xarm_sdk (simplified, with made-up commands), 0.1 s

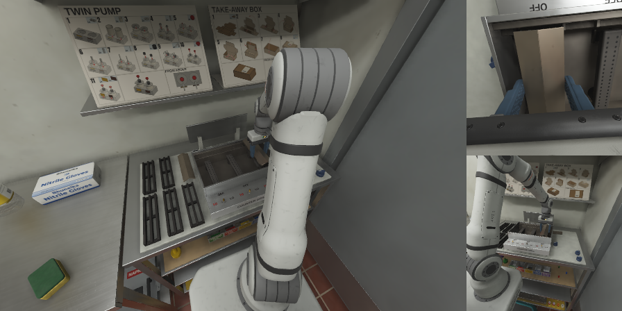R 484 -184 1036, 0 0 -100, -4 100 0, 58. Base. Camera 2 121 1542, 68 -25 -68, -35 -94 0
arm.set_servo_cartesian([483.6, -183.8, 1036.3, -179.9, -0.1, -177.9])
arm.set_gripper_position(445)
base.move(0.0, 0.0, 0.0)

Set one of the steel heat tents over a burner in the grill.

arm.set_servo_cartesian([483.6, -184.4, 1033.9, -179.9, 0.1, -178.0])
arm.set_gripper_position(370)
base.move(0.1, 0.0, 0.0)
